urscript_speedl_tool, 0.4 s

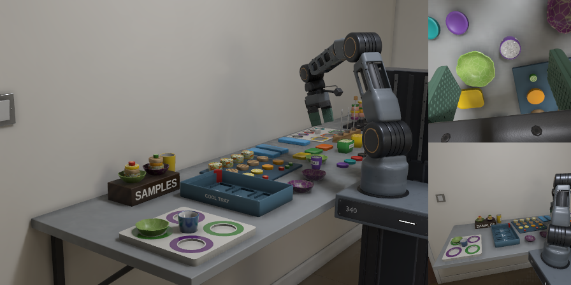R 413 418 2136, 23 96 -18, -60 -1 -80, 94. Base. Camera 609, 0 23 97, 100 -1 0

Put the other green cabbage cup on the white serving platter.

speedl(in_tool([0.000, 0.000, 0.000, 0.00, 0.00, 0.00]), a=5)
rq_move(1)
set_base([-0.121, 0.001, -0.022])
